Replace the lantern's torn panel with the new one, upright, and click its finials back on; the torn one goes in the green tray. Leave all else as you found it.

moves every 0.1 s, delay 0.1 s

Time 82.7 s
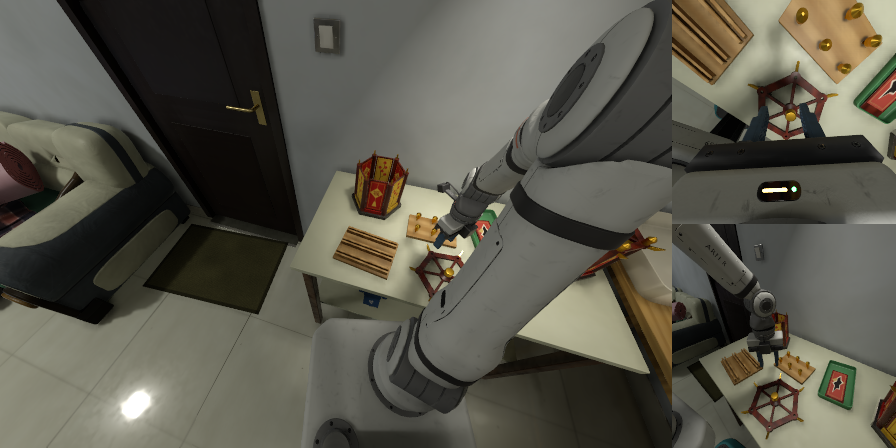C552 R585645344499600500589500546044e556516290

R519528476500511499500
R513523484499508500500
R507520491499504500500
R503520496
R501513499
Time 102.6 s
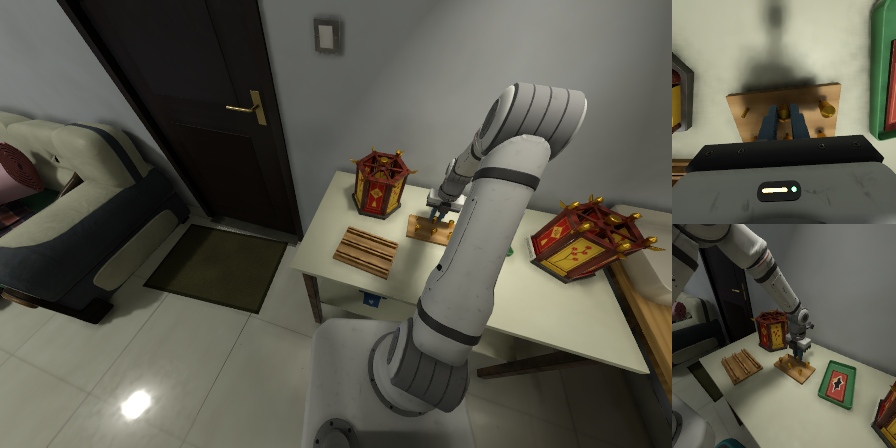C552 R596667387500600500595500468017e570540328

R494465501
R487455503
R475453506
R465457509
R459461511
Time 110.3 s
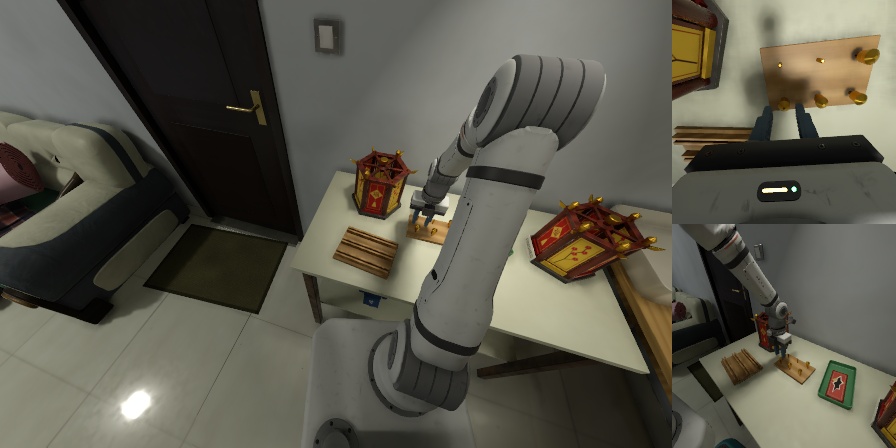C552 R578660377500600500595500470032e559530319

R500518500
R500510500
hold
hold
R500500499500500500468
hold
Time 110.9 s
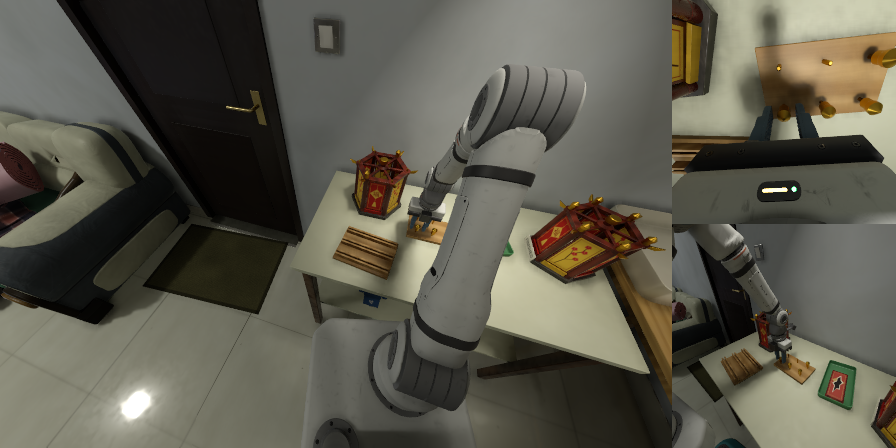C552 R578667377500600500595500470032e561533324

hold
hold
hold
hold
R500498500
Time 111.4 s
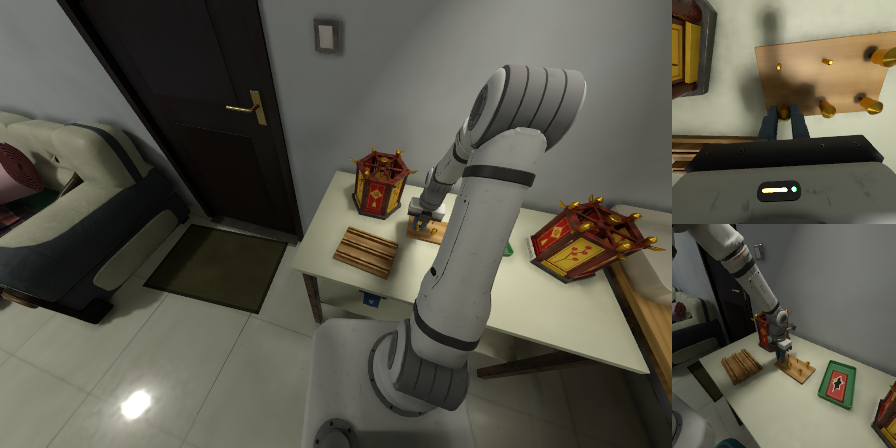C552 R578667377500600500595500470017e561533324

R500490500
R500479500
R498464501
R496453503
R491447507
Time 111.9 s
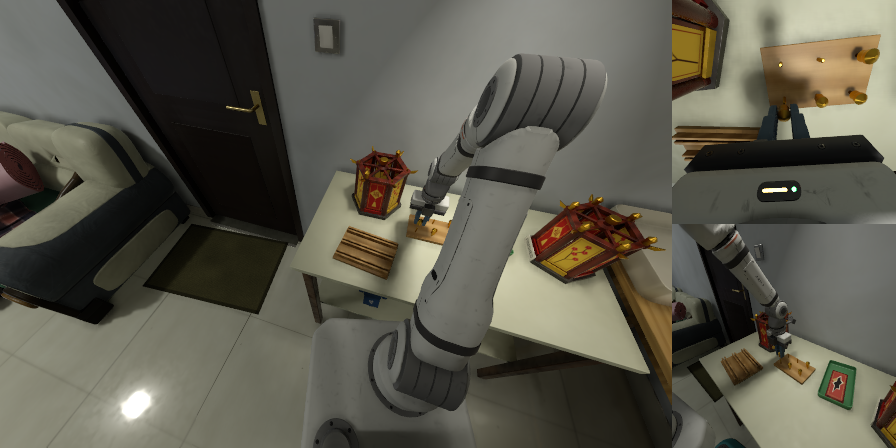C552 R577656377500600500595500469017e559529319

R485447511500499500500
R478450516500495500500
R474454520500491500500
R470458524500489500500
R467461526500490500500
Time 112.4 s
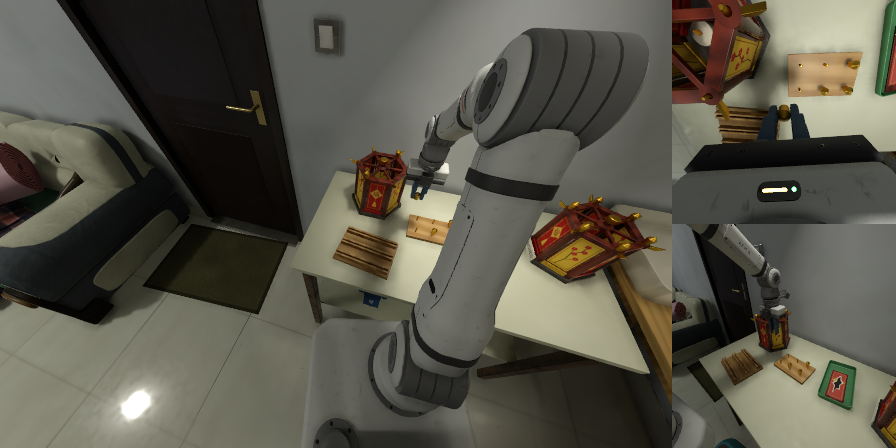C552 R567630385500600500598500478017e551522308

R465464526500491500500
R467467525500492500500
R475477519500493501500
R484488513500495501500
R492501507
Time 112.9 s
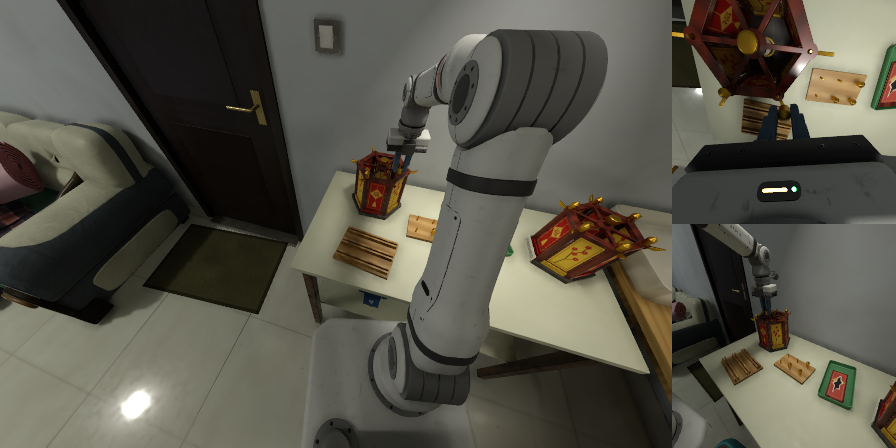C552 R552615397500600500600500492017e545522310

R496509503
R499510501500500500500
R500504500
hold
hold
R500509500
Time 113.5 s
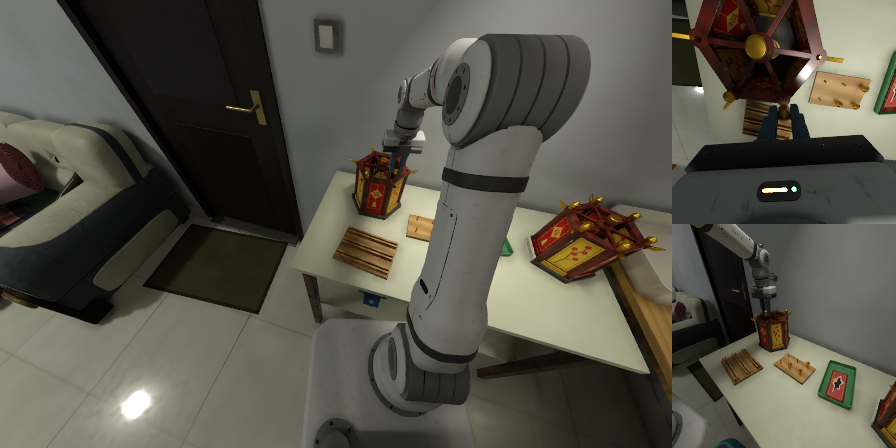C552 R550617398500600500600500494017e544523312

R499517500
R499520500
R499515499
R500512499
R500511500
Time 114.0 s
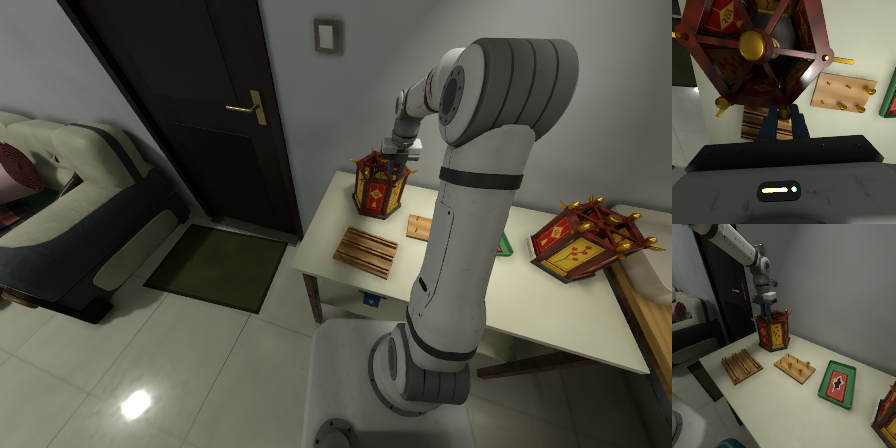C552 R550624398500600500600500494017e544525314

R500507500
hold
hold
R500504500
R500507500
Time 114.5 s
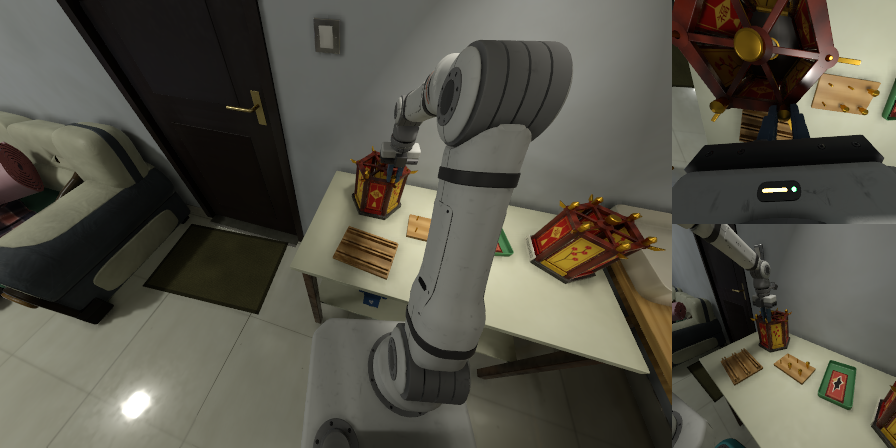C552 R550627398500600500600500494017e545525315

R500511500
R500514500
R500514500
R500512500
R500506500
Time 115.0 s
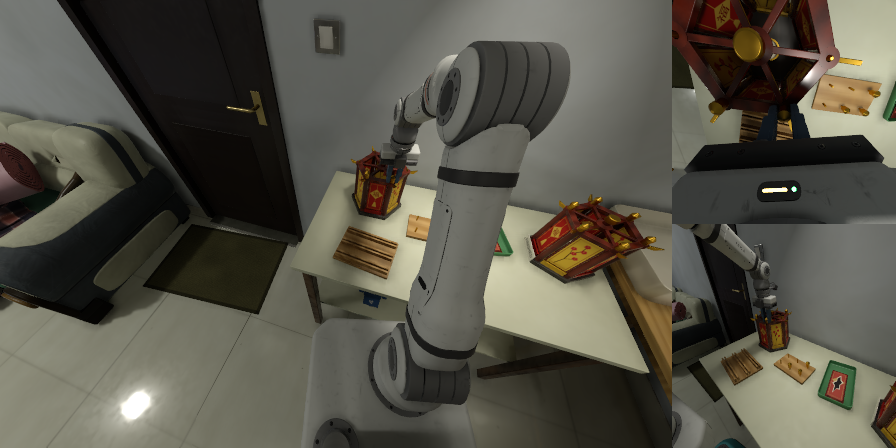C551 R550628399500600501600500494018e545526316

R500501500
R500498500
R500496500
R500495500
hold
hold
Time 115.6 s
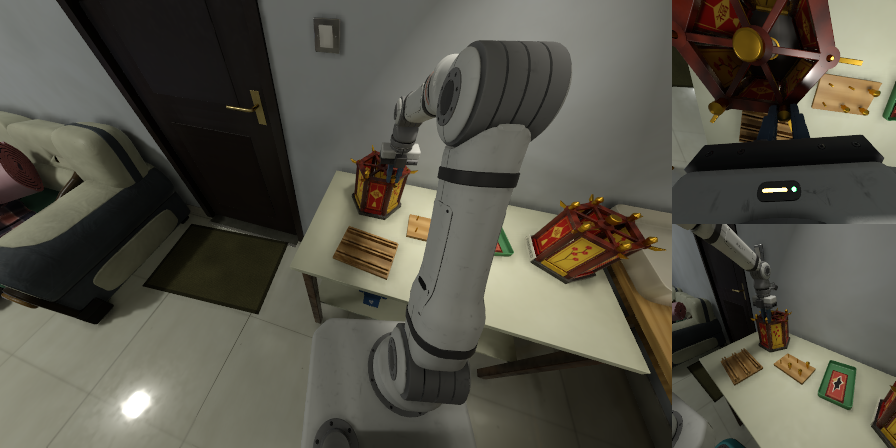C552 R550628398500600500600500494017e545525315

R500496499500500500514
R500496499
hold
hold
hold
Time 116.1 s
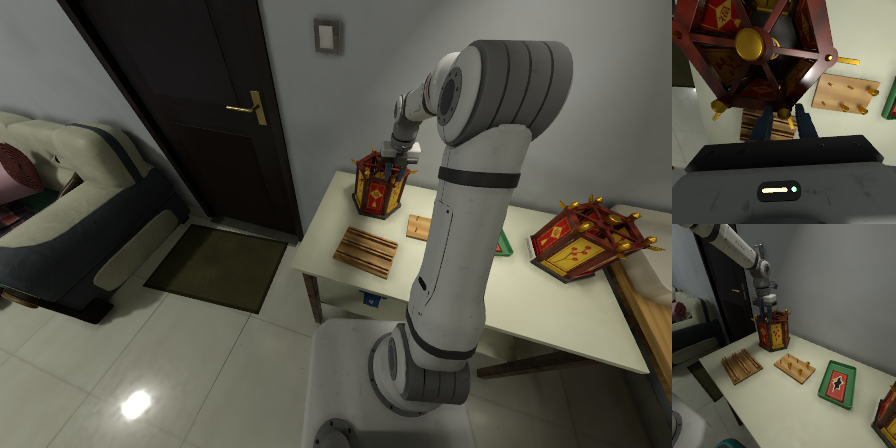C552 R550626398500600500600500494031e545525315

hold
R500494499
R500484500
R502477499
R504476497
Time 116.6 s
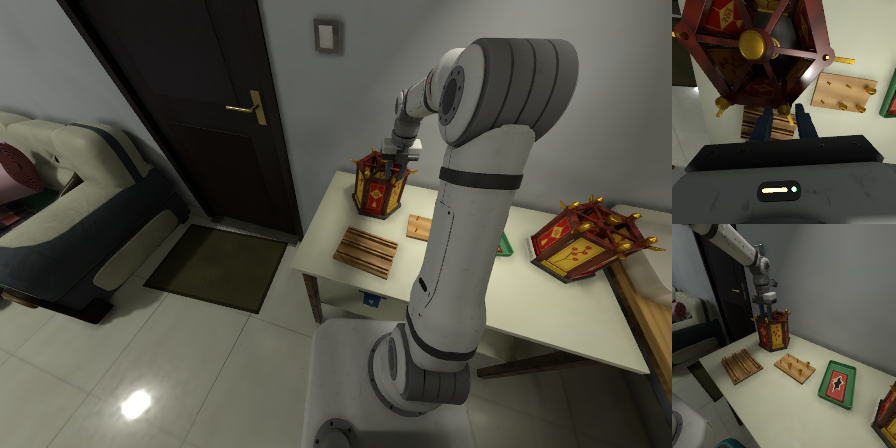C552 R550622398500600500600500494031e544525314

R511483493
R521491487500501500500
R532502481
R539510477500502500500
R540520476500502500500
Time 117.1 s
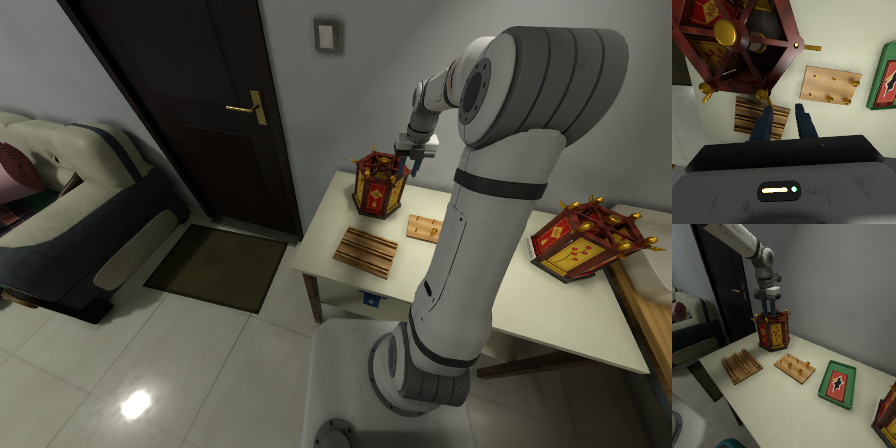C552 R560618392500600500600500493031e547522308

R539529477500502500500
R537534478500502499500
R536535478500502499500
R535535478500502499500
R535536479500502500500
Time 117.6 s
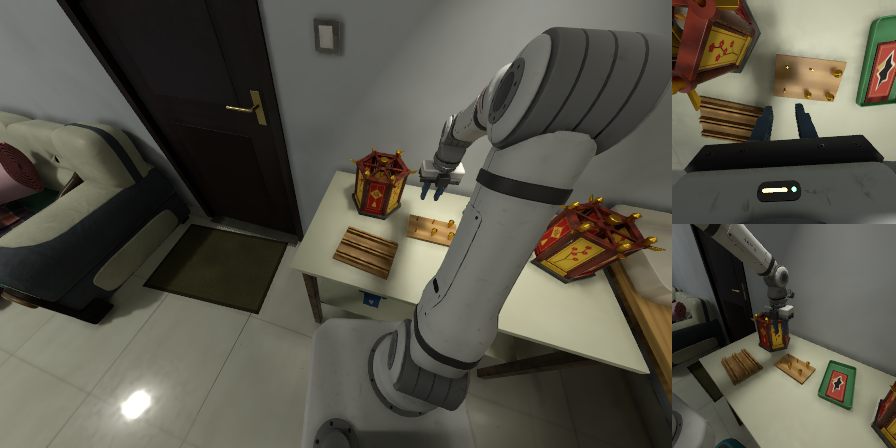C552 R580633380500600501599500489031e555522306

R531540482500502500500
R524544486
R514542491
R506533497
R501521499
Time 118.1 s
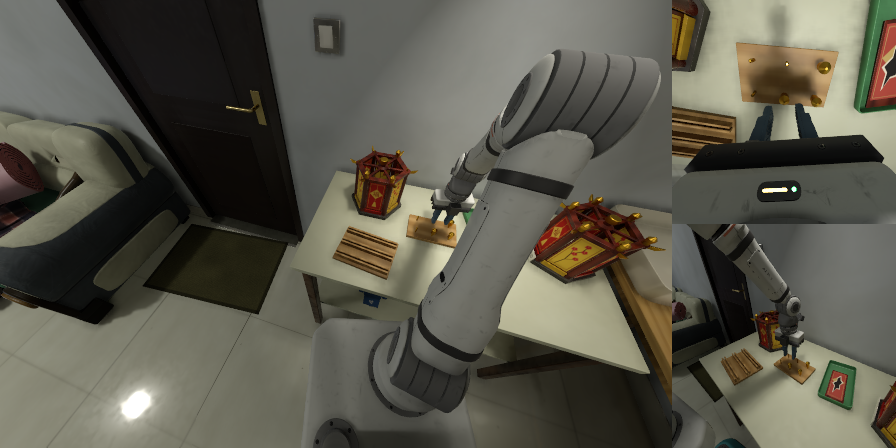C552 R592654373499600500599501487031e564527313

R500509500
hold
hold
hold
R499510500
R499520499
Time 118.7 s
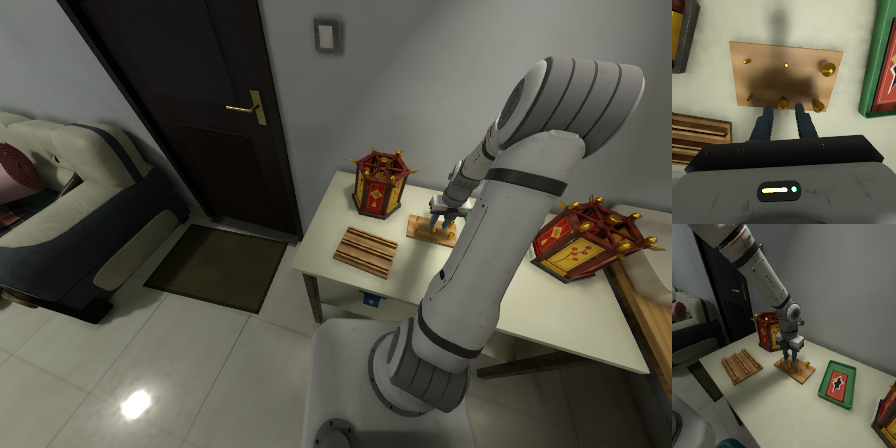C552 R592658373500600500599500487031e566529316

R499523500
R500518500
R500511500
hold
R500500500
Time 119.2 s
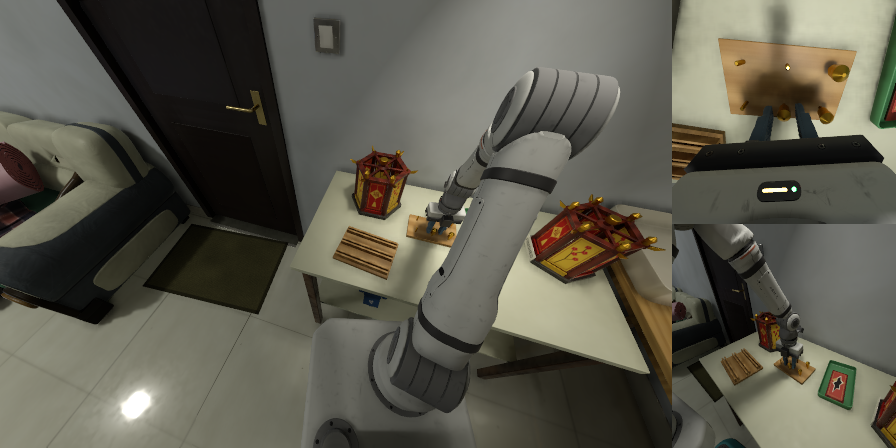C552 R592667373500600500599500487031e568534322

R500499500500500500468
hold
hold
hold
hold
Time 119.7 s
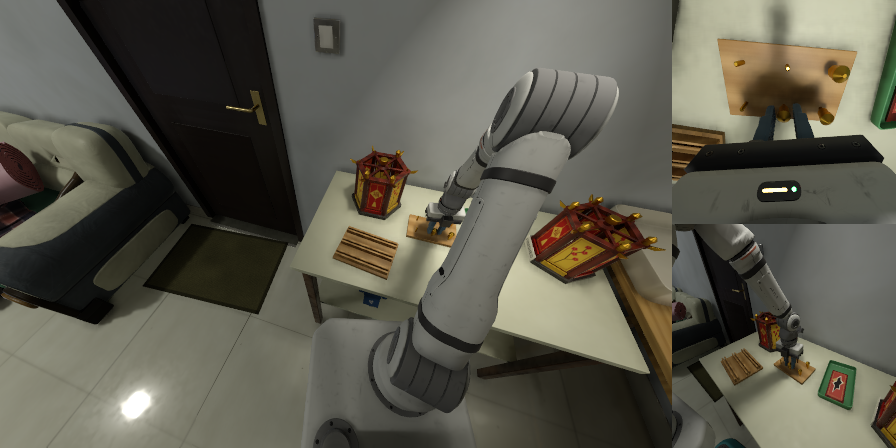C552 R592667373500600500599500487020e568534322

hold
R500498500
R500490500
R499480500
R497467503
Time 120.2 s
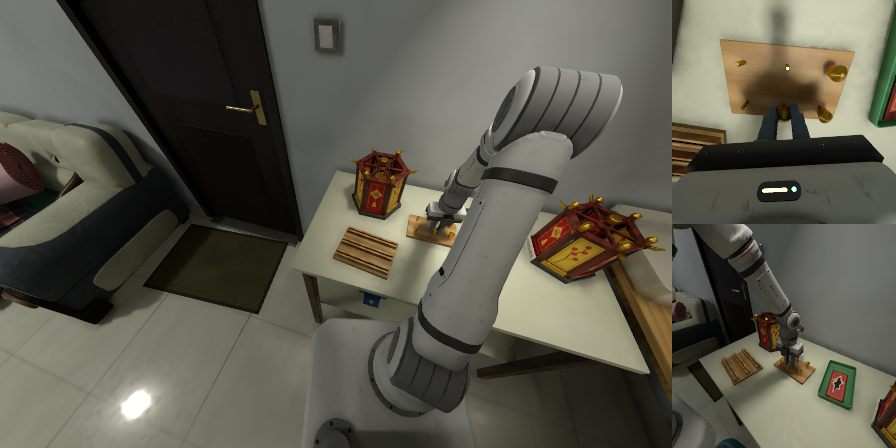C552 R592665373500600500599500487017e568533321

R494458508
R487455516500499500500
R481456523500498500500
R478459529500498500500
R476461532499498500500
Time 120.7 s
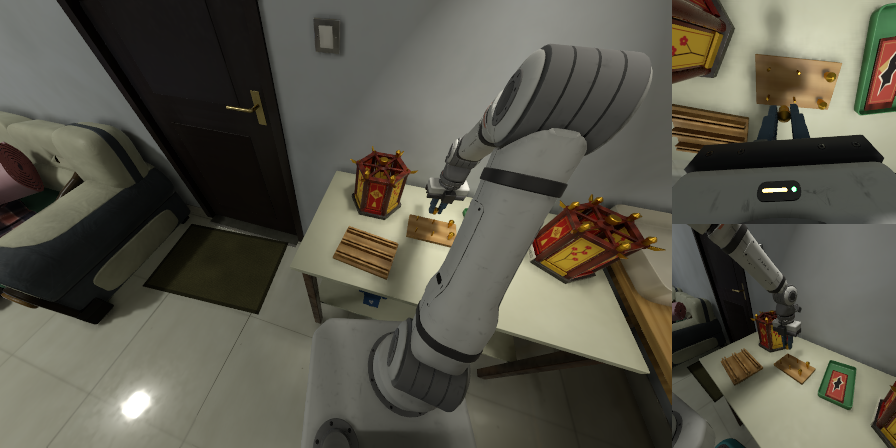C552 R586643381500600501599500488017e561526313

R476462532500498500500
R475463532500497500500
R475464533
R474466535500498501500
R473470536500497501500
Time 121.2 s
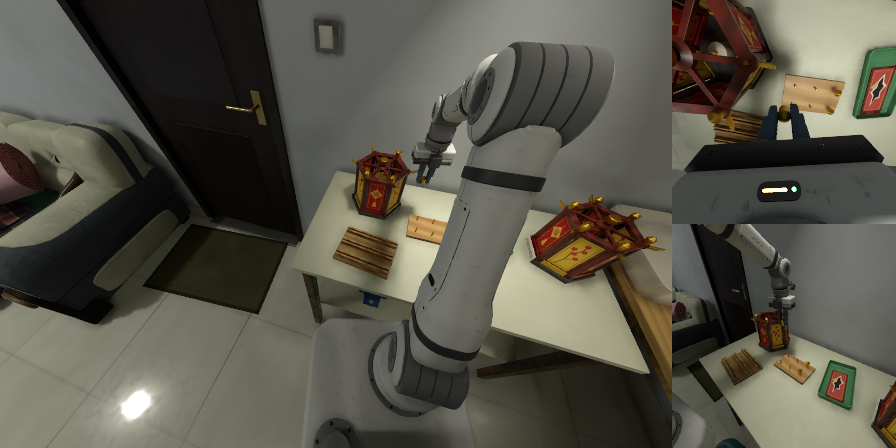C552 R573624398501600500600499492017e554526315

R471474538500497500500
R469480541501498500500
R468486542501498500500
R468492543500497500500
R467496544
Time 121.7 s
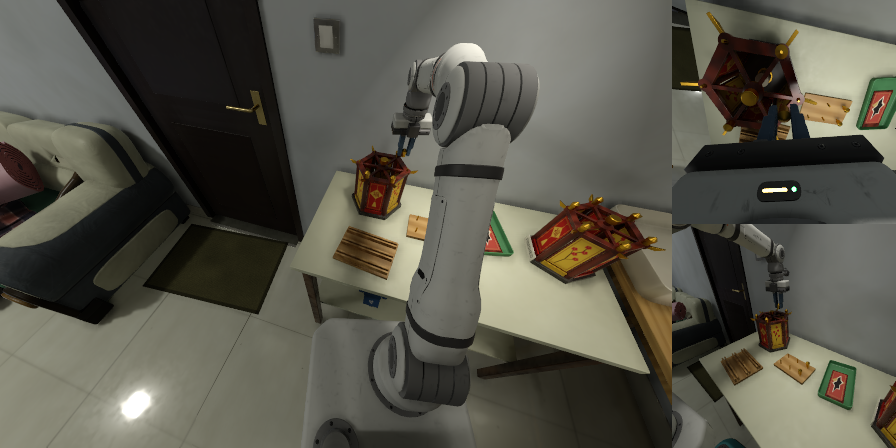C552 R557613418500600500600500497017e548533326

R467499544500498501500
R468500541501498501500
R474502534501498500500
R481504525501498500500
R490509514
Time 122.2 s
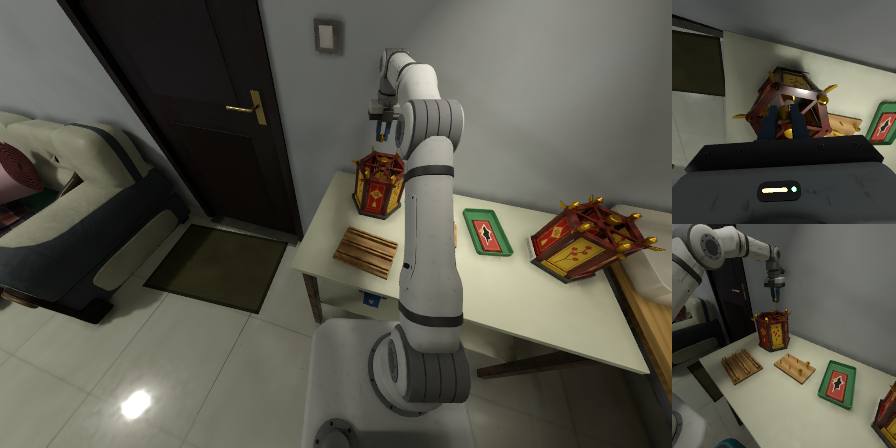C552 R542613438500600500600500501017e542551344

R496513506
R499510502
hold
hold
hold
R499509499
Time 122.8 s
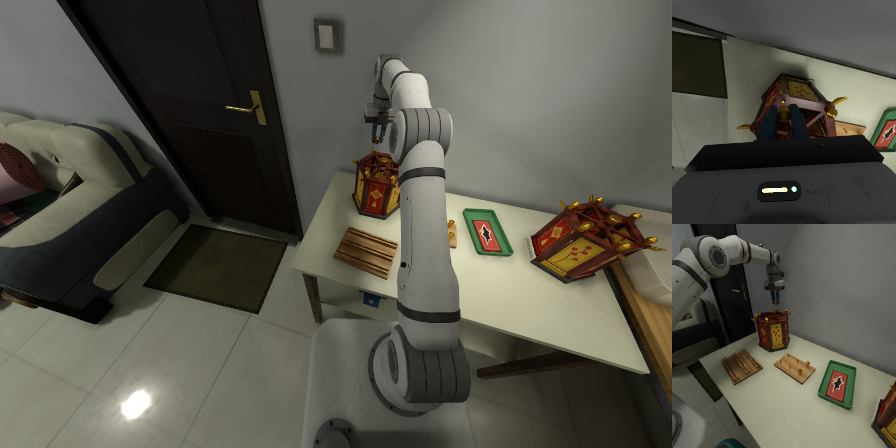C552 R540617441500600500600500501017e541556348

R499518499
R499520499
R499516499
R500513499
R500511500
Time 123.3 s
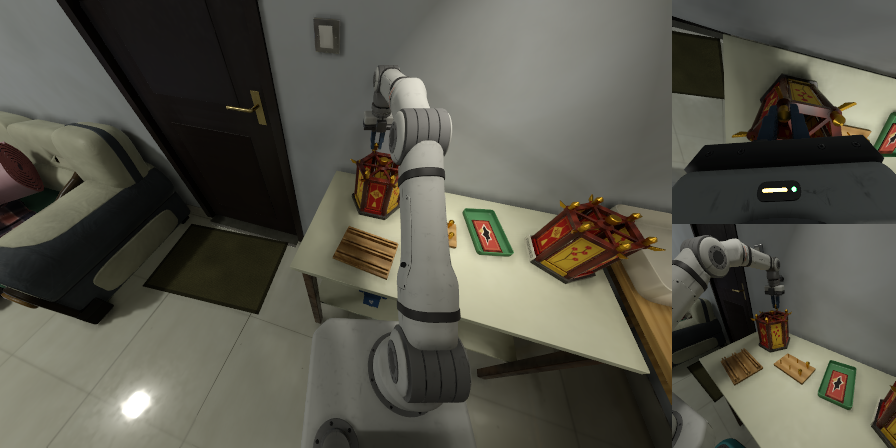C552 R540625441500600500600500501017e540556348

hold
R500502500
hold
hold
R500504499
R500507499
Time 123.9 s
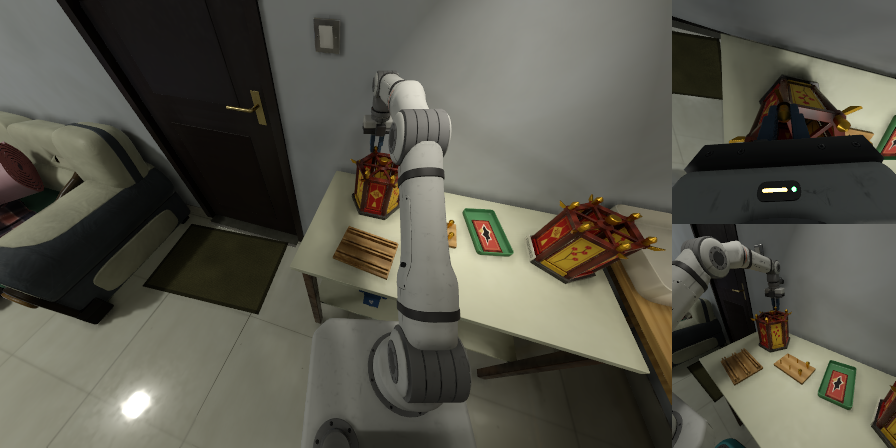C552 R540627441500600500600500501017e540557348

R500510500
R500513500
R500513499
R500512499
R500508499
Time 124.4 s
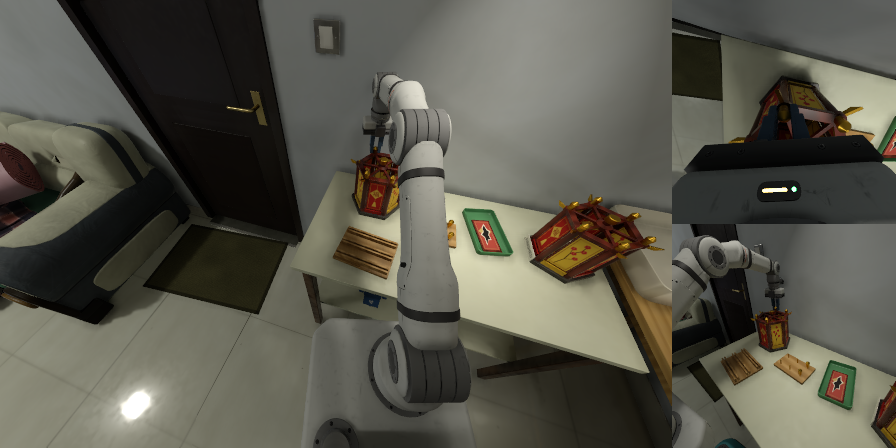C551 R540628442500600502600500501017e540557349

R500503499
R500500499
R500498499
R500497499
hold
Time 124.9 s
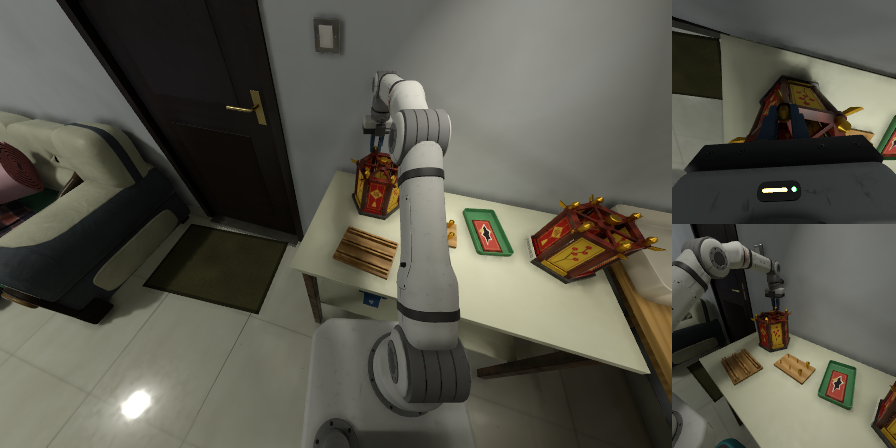C552 R540627441500600500600500501017e540557348

hold
R500497499500500500515
hold
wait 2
R500495500
R500484499
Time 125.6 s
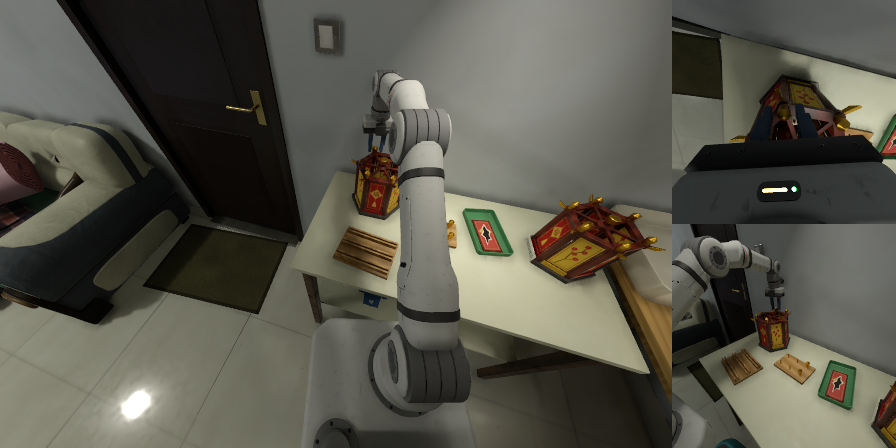C552 R540627441500600500600500501032e540557348

R502476498
R504476496
R509483490
R517491481
R526497471
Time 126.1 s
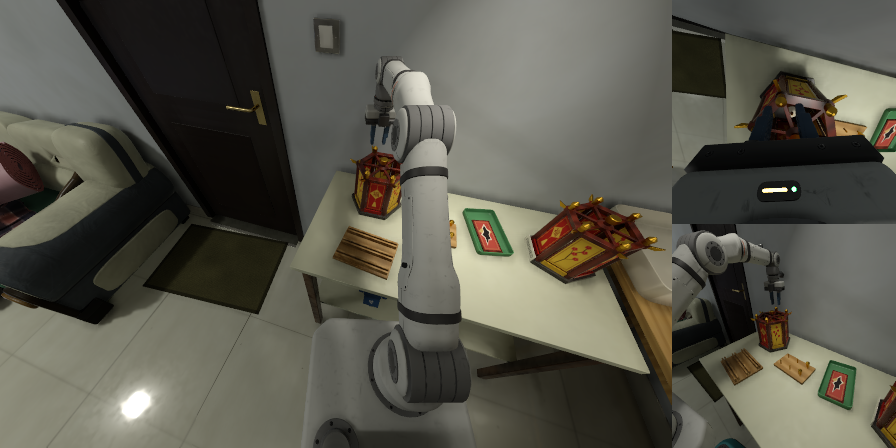C552 R541618439500600500600500501032e541553346

R533499464
R536500460
R537500459
R537502459499499500500
R537506460
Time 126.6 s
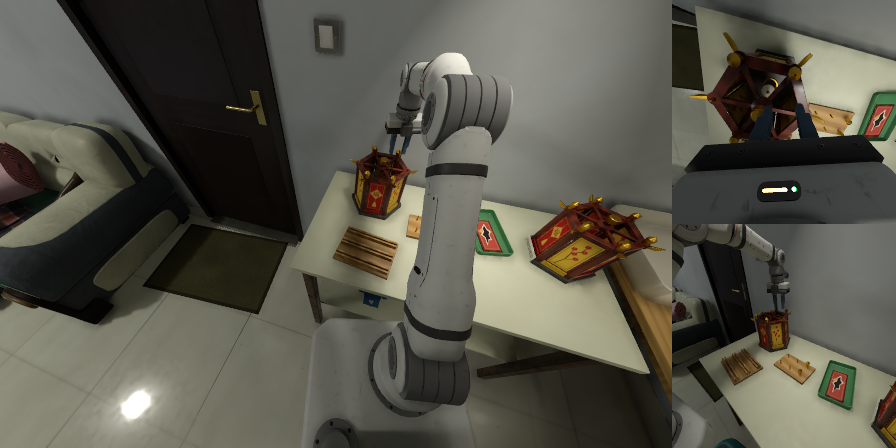C552 R558617421500600501600500501032e548537331

R537511460
R536514461
R535518462500499499500
R534522463
R533526465
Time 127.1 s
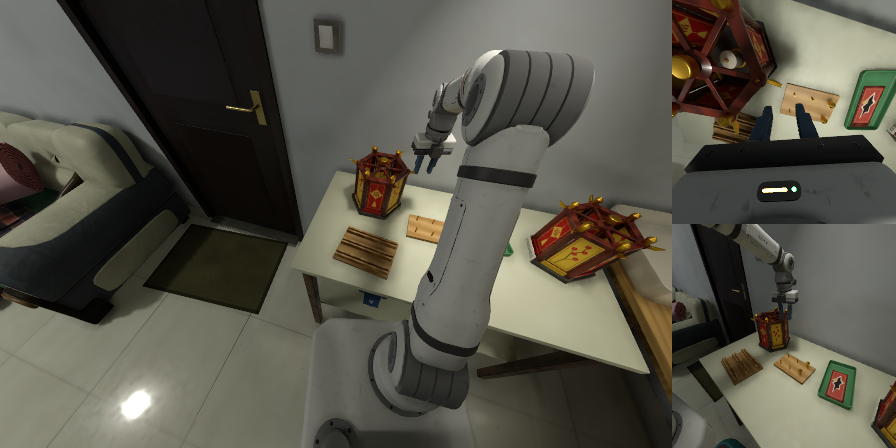C552 R577623401500600500600500503032e555528317

R531529466
R530532467
R530532467500499500500
R530532467
R530532467
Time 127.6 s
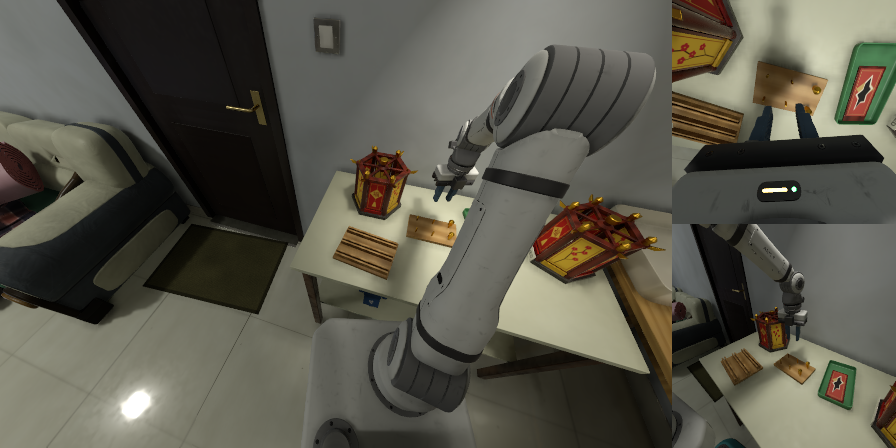C552 R593638383500600501600500504032e562526312

R528531470
R524527475
R516524483
R508523491
R503517498
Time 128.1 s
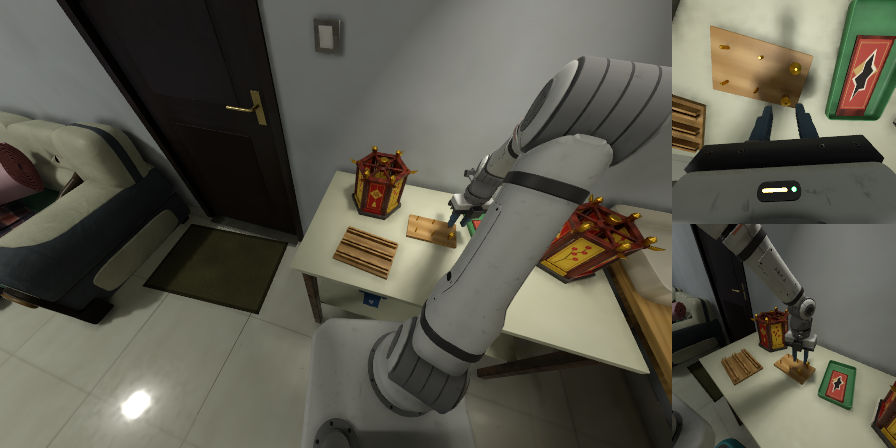C552 R606653369499600501600500504032e571529313

R500508500
hold
hold
R500500500
hold
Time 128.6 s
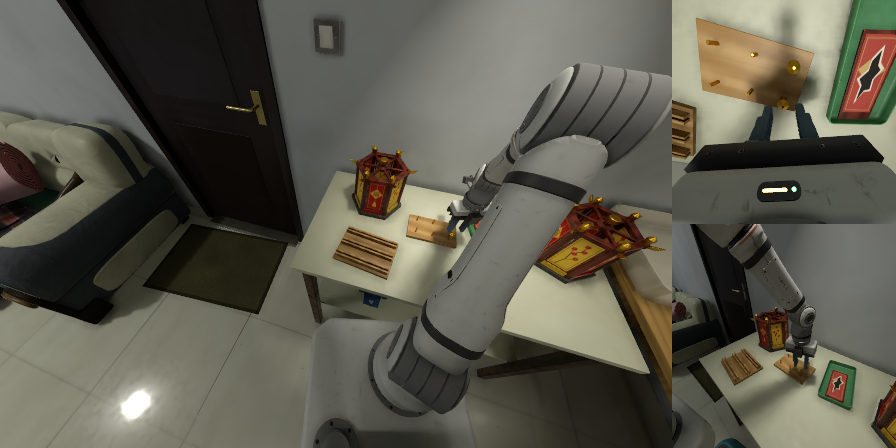C552 R606658368500600500600500504032e573531314

hold
R500500500
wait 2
R499510500
R499520500
R499524500
R500519500
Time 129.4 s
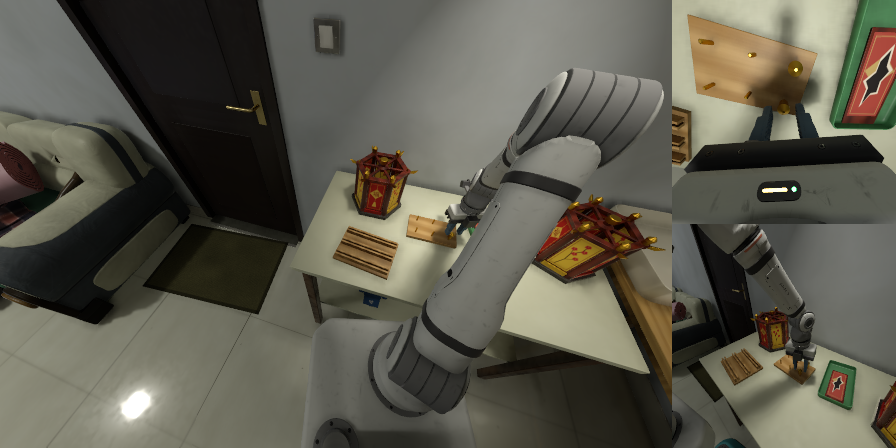C552 R606663368500600500600500504032e574532316

R500510499
R500503500
hold
R500500500500500500468
R500500500
hold
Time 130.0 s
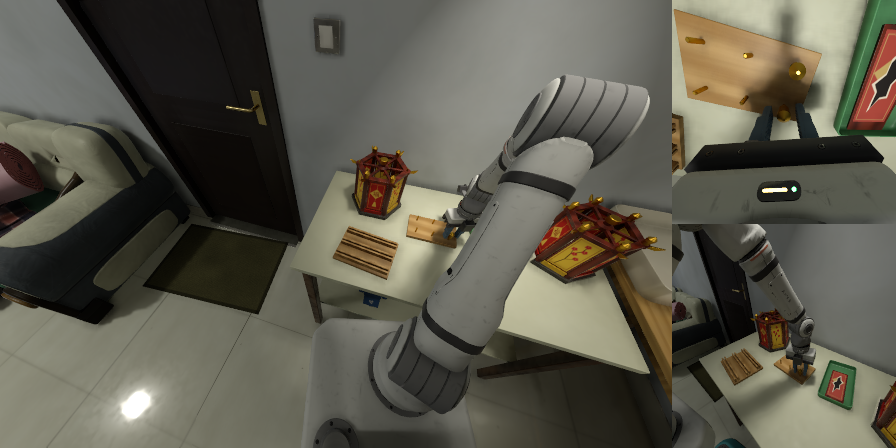C552 R606667368500600500600500504032e575535319

hold
hold
hold
R500498500
R500490500
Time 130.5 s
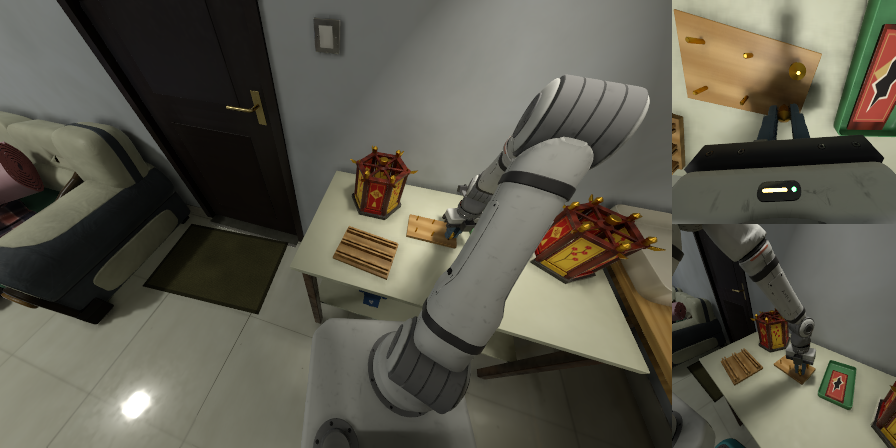C552 R606667368500600500600500504017e575535319

R499481501500499500500
R496477505500497500500
R491477510500495500500
R483473519500491500500
R476469526500487500500
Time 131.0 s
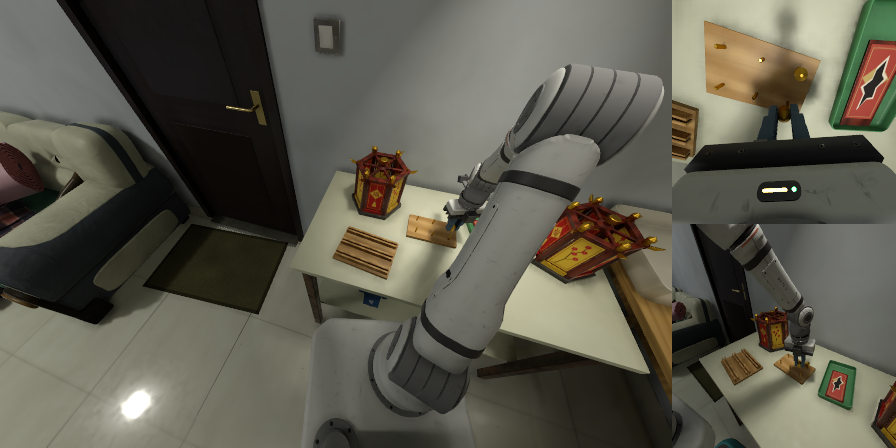C552 R604657371500600500600500509017e572531316

R471465532500485500500
R470465533500484500500
R470465533500484500500
R470465533500484500500
R470465534500484500500
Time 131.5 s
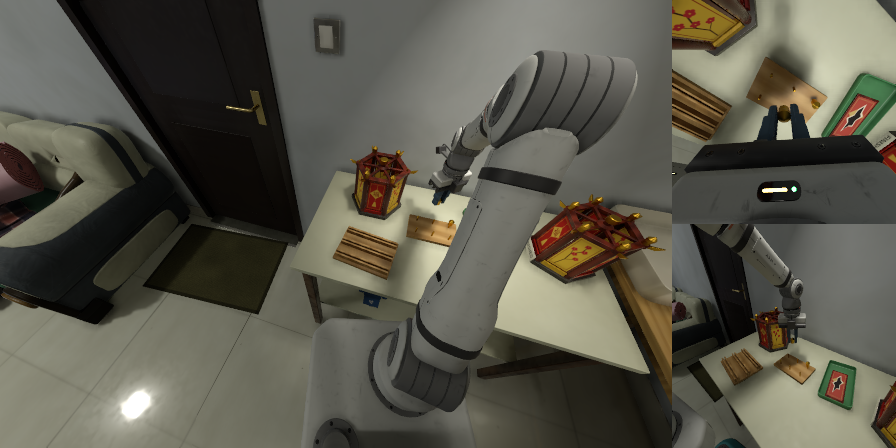C552 R589640388500600500593500536017e562528316

R471465533500484501500
R471465533500484501500
R471465533500484500500
R471466532500485500500
R474469529500486500500
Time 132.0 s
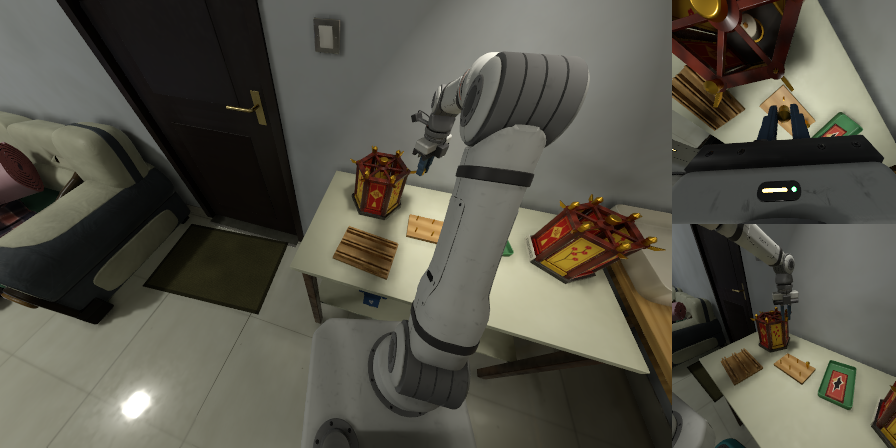C552 R573621405500600500579500561017e555529319

R482480521500489500500
R489492512500493500500
R495504506
R498510503
R499509501
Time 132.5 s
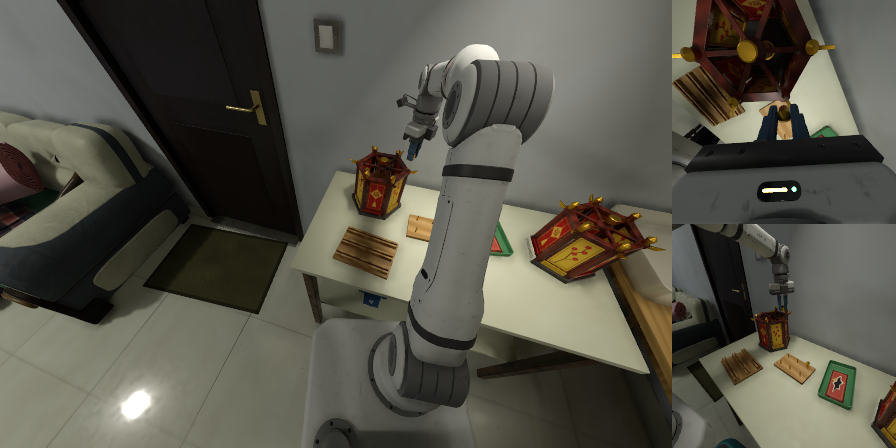C552 R566616413500600500570500572017e551532325

hold
R500500499501500500500
hold
hold
R500509500
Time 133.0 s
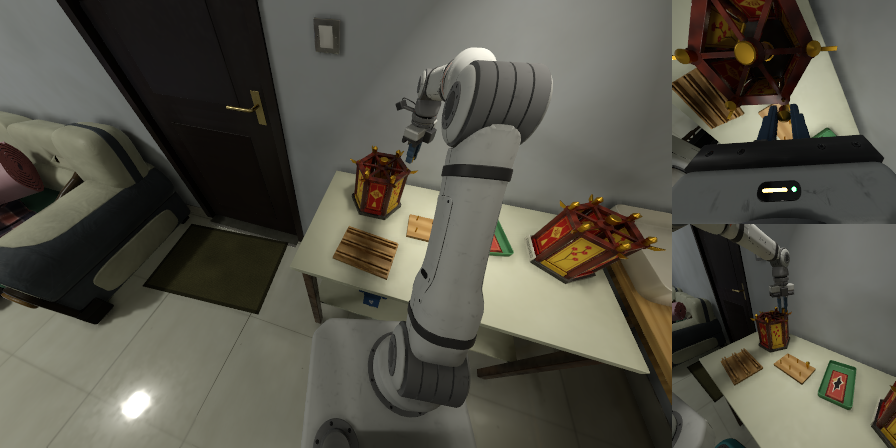C552 R566617413500600500570500572017e551532325

R499517500
R499520500
R499515500
R500512500
R500511500
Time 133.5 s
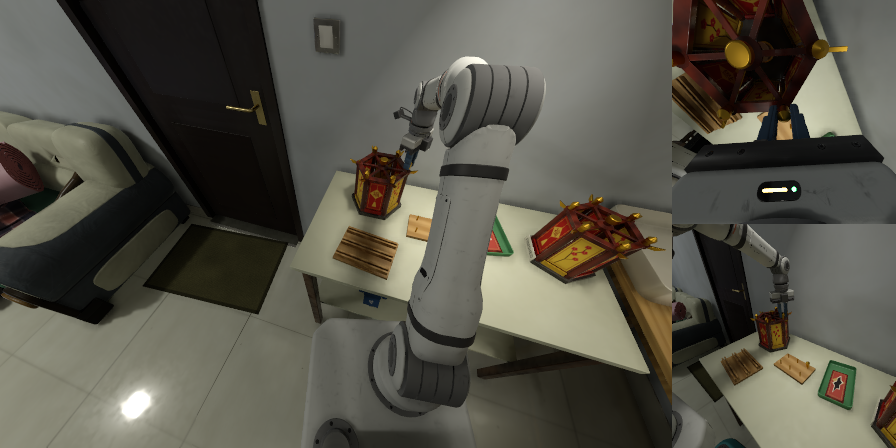C552 R566625413500600500570500572017e551534327

hold
hold
R500501500
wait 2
R500504500
R500507500
R500511500
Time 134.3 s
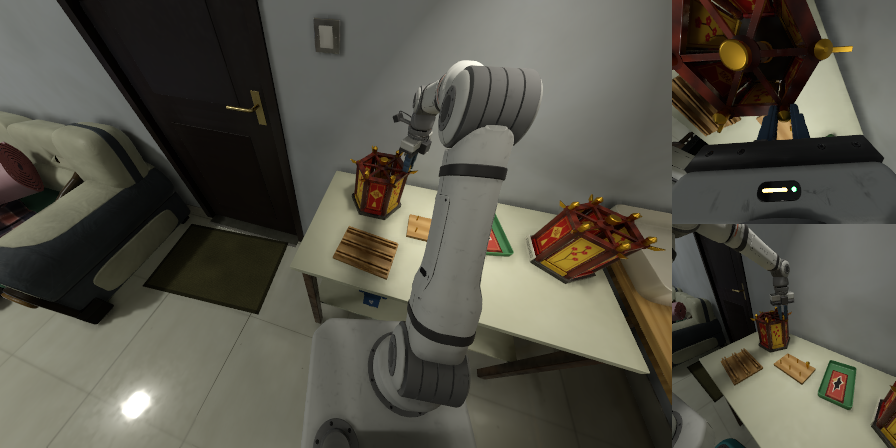C552 R566627414500600500570499572017e552534328

R500514500
hold
hold
R500508500
R500502499
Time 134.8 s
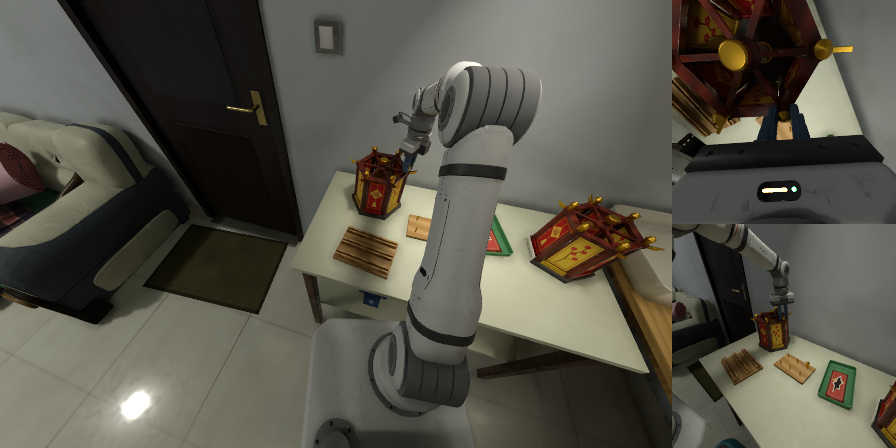C551 R566628414500600501570499572017e552535328

R500499499
R500497499
hold
R500498500
hold
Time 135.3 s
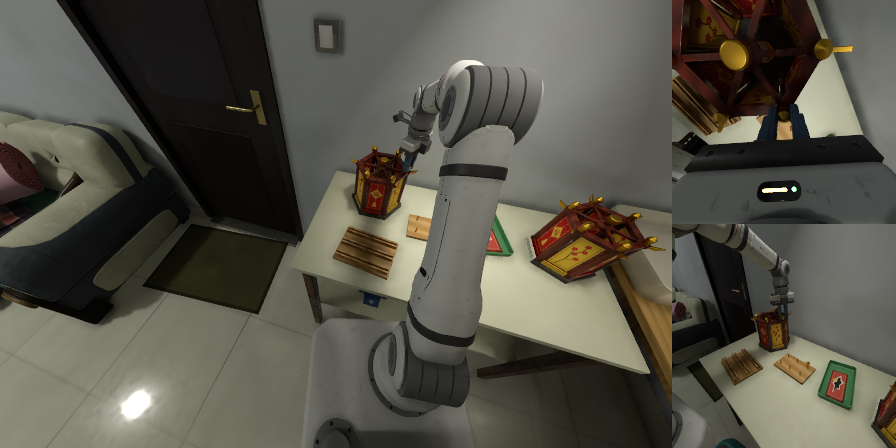C552 R566627413500600500570500572017e551534327

hold
R500505500
R500510500
R500512500
R500515500
R500516500
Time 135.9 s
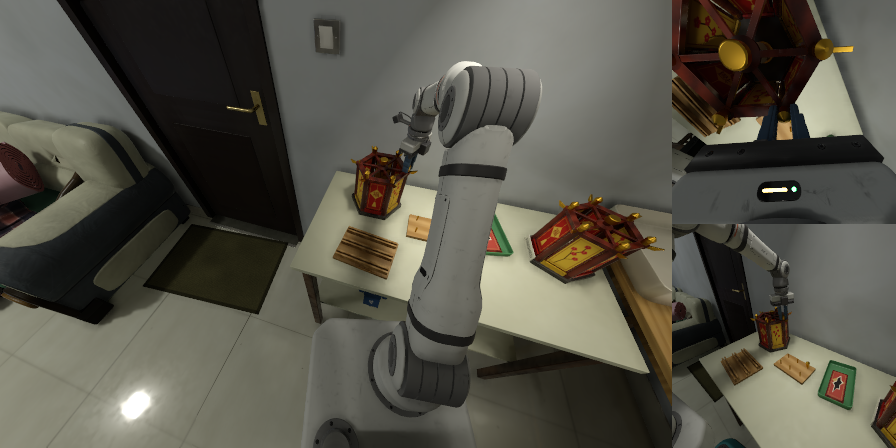C551 R566628414500600501570499572017e552535328

hold
hold
hold
R500505500
R500499500
R500498500
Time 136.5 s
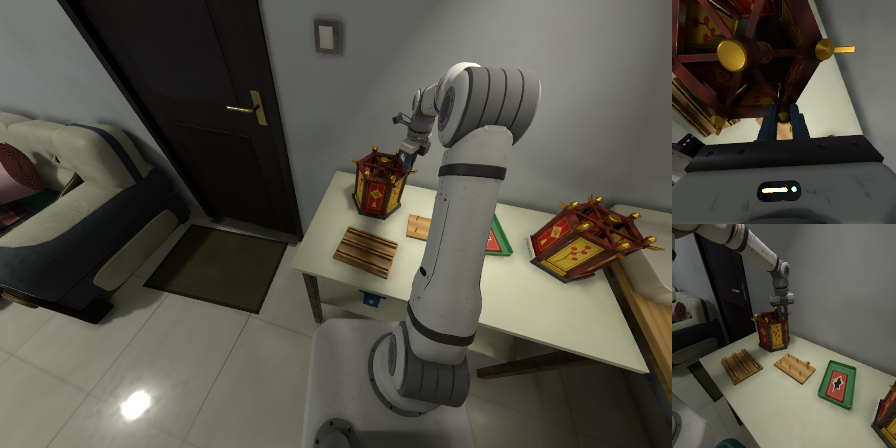C552 R566628414500600501570499572017e552535328

R500498499
hold
hold
R500497500
R500494500
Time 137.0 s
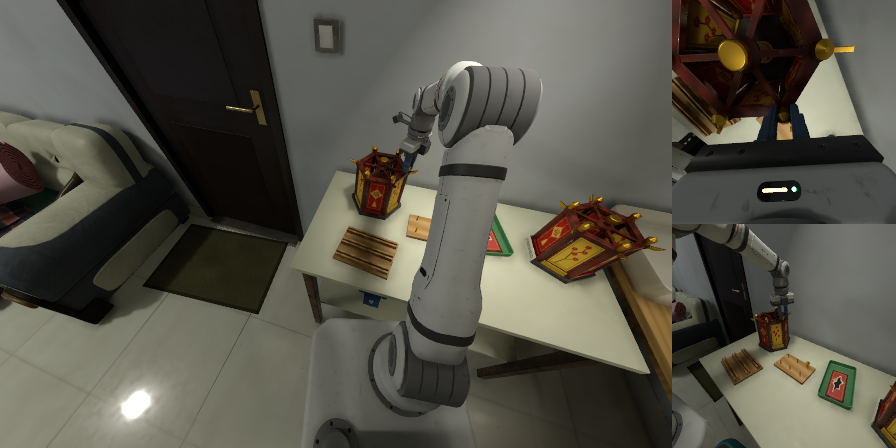C552 R566628413500600500570500572017e551534328

R500492500
R500493500
R500499500
R500505500
R500509500
